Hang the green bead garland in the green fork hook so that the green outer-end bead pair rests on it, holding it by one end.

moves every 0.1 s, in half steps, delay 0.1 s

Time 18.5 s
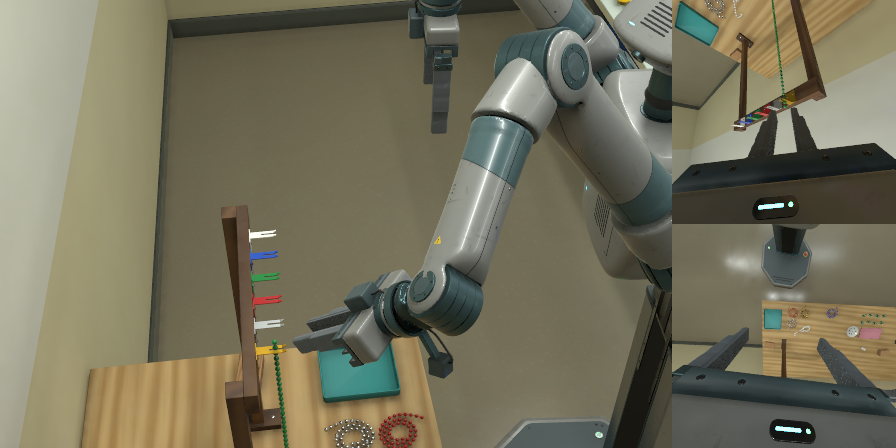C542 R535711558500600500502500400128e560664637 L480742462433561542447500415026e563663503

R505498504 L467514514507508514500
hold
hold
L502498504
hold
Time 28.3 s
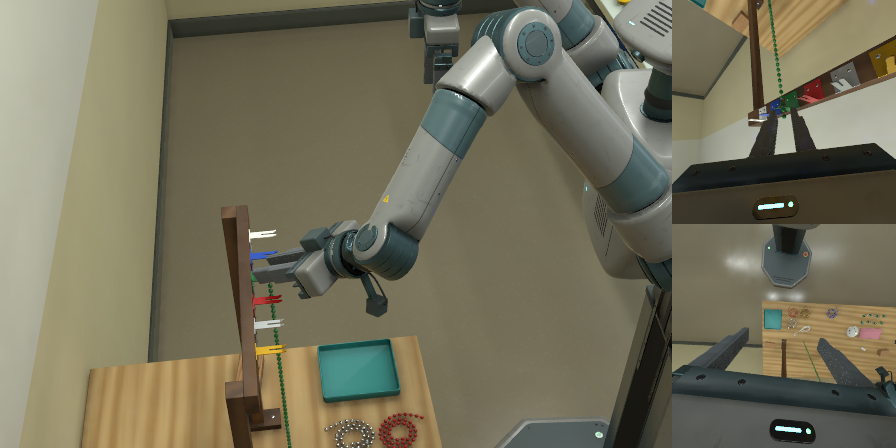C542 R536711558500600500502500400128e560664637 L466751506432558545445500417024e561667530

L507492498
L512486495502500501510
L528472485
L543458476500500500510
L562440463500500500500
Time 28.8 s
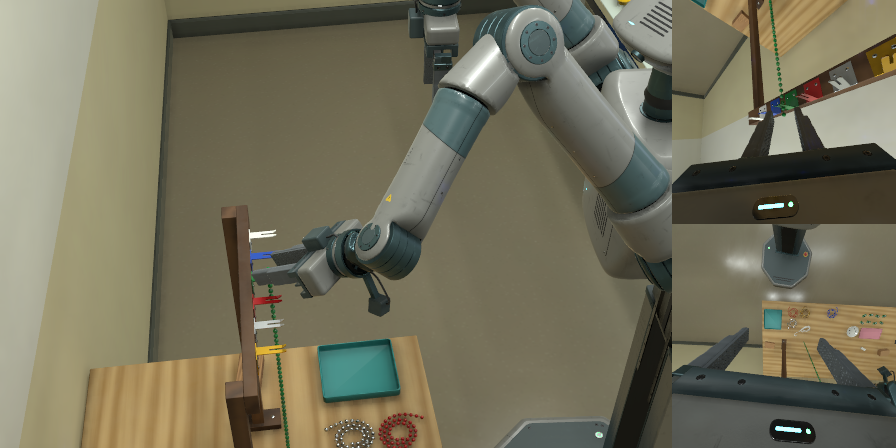C542 R535711558500600500502500400128e560664637 L469748505432557545445500417048e564664529

L573428456500500500509
L578422450e542470493
L576424452500500500503e538474498
L563438461e530482499
L544454475
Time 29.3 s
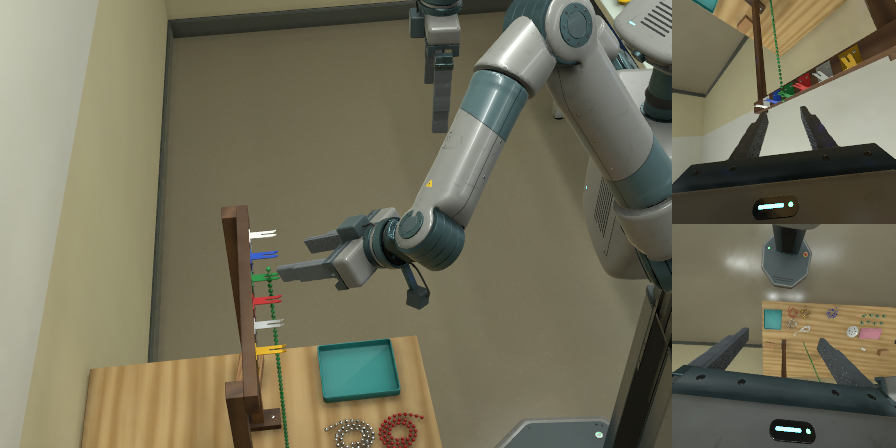C542 R536711558500600500502500400128e560664637 L483734495431557545445500416060e574657528

L526474488
hold
hold
hold
hold
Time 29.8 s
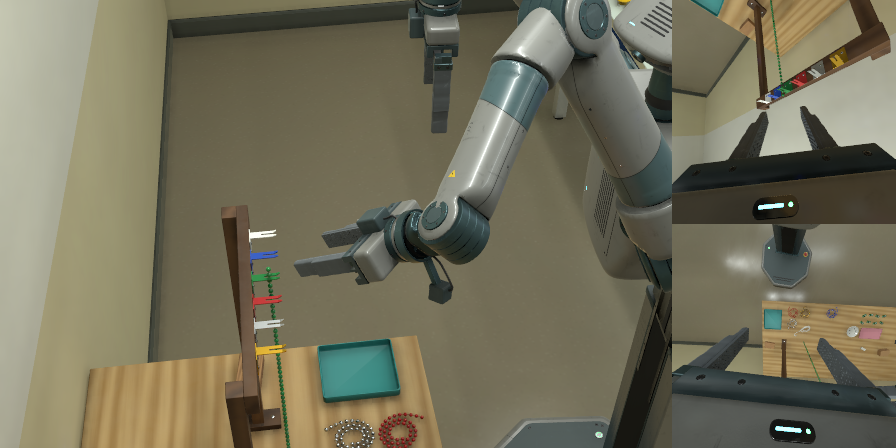C542 R535711558500600500502500400128e560664637 L487730492431557545445500416060e576656527

hold
hold
hold
hold
hold
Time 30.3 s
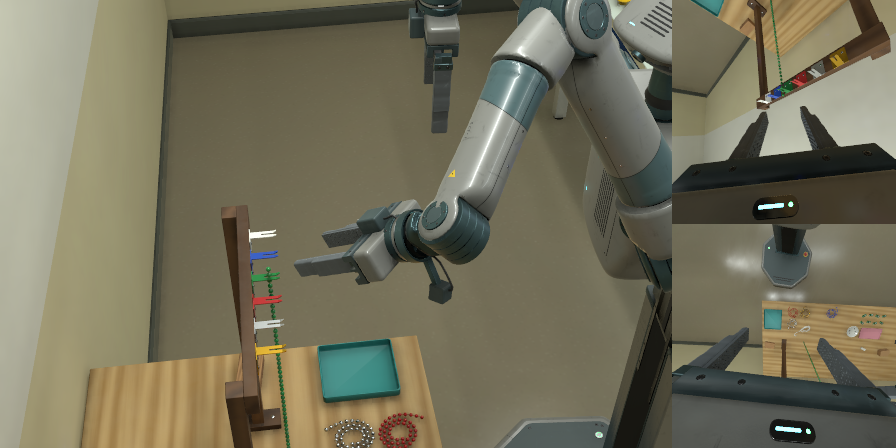C542 R536711558500600500502500400128e560664637 L487730493431557545445500417060e576656527

hold
hold
hold
hold
hold
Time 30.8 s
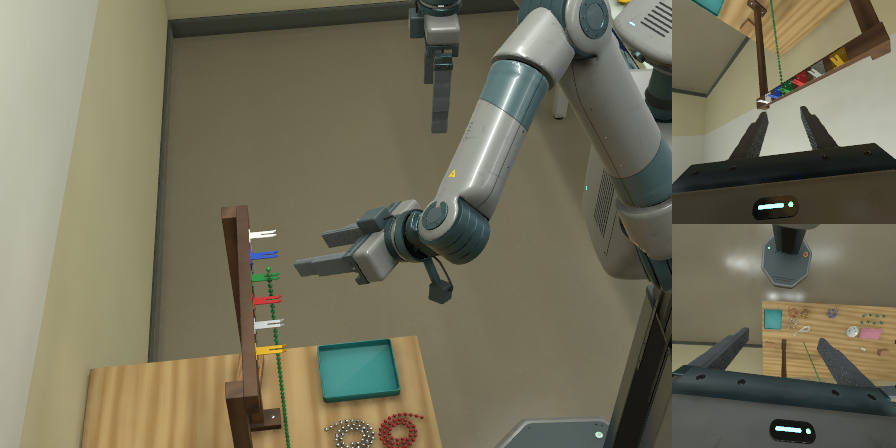C542 R536711558500600500502500400128e560664637 L487730493431557545445500417060e576656527

done
